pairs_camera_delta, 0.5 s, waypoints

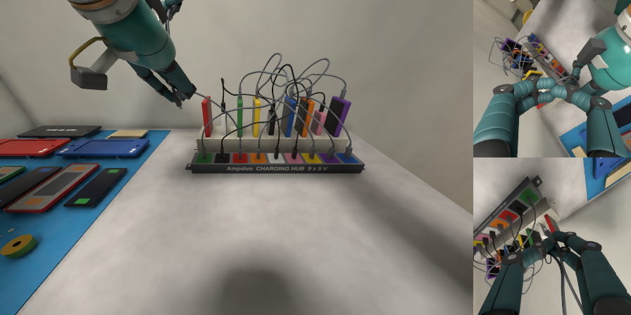R -107 -118 293, 7 20 98, -84 -52 17, 0, tips 0 -6 143, 12 8 146, -12 -1 142. L -97 -212 239, 58 67 45, -62 73 -30, 0, tips 0 6 130, 12 -4 131, -12 -3 131. Base. Head 0 33. Camera 258, 0 -84 -54

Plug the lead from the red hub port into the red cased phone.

R: position x=+0 y=+0 z=+0 thumb thumb_x=+0 thumb_y=+25 thumb_z=-17 index index_x=+0 index_y=-25 index_z=-14 middle middle_x=+0 middle_y=-14 middle_z=-9 | L: position x=+0 y=+0 z=+0 grip=+17 thumb thumb_x=+0 thumb_y=+11 thumb_z=+0 index index_x=+0 index_y=-12 index_z=+0 middle middle_x=+0 middle_y=-13 middle_z=+0 | base forward=+0 left=+0 turn_left=+0.0 | head pan=-0.1 tilt=+0.0
